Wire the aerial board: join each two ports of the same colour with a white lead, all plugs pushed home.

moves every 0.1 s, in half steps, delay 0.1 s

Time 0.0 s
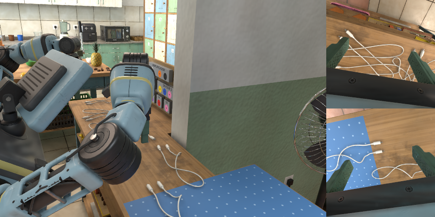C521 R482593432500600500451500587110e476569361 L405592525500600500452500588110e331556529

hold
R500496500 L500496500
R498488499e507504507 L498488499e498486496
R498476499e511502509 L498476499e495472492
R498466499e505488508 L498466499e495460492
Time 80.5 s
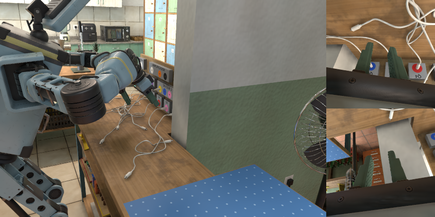C521 R496589494551582525456500590028e451558406 L460615570545589505488500599028e396570634

L459480592502462497500e450488546
L465484598502460497500e446492544
L468492605502460497500e443496542
L473498608502462497500e439498542
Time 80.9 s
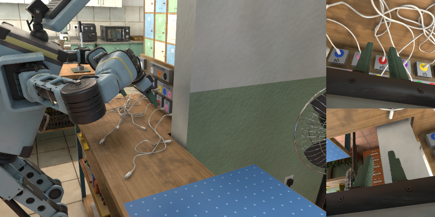C521 R496589494551582525456500590028e451558406 L451610590545587519460500592028e385567644

L478506611502462497500e441502534
L481510613505462496500e441502529
L487520615505462496500e447506524
L491526612504462498500e455510519
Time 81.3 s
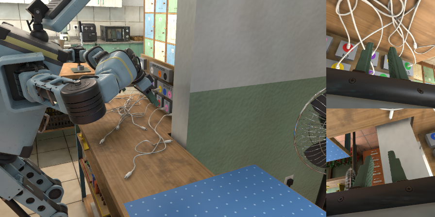C521 R496589494551582525456500590028e451557406 L446610614540585533435500576028e372568652

L495532610504462498500e465512514
L501534607504462498500e476512508
L506540600504462498500e489516503
L507544594504462498500e502518497
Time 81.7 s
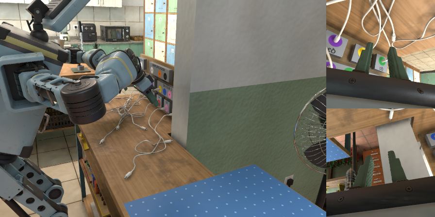C521 R496589494551582525456500590028e451558406 L445617638530584546416500555028e364570655

L510554589504466498500e509520494
L515558582504472498500
L512556560503484499500
L508548536
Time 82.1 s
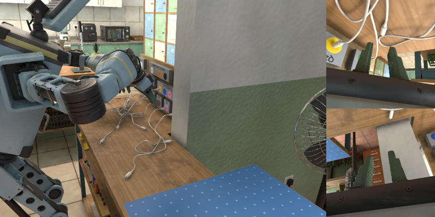C521 R496589494551582525456500590028e451557406 L448628658518582554405500531028e365574654

L506526513
hold
L501500498
hold
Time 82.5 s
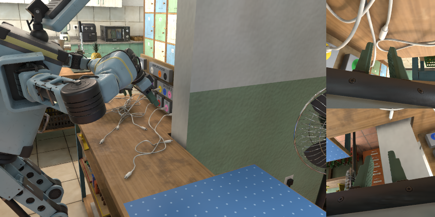C521 R496589494551582525456500590028e451557406 L449635663517582555404500529028e366577653

L496504502500500500492
L473516509500502500500
L455528515500504500500
L476524508
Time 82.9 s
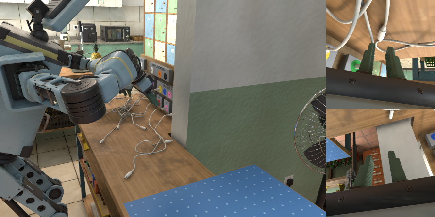C521 R496589494551582525456500590028e451557406 L447636664517582555405500530020e364578654

L509514496
L529508488
L530506490
L518512494
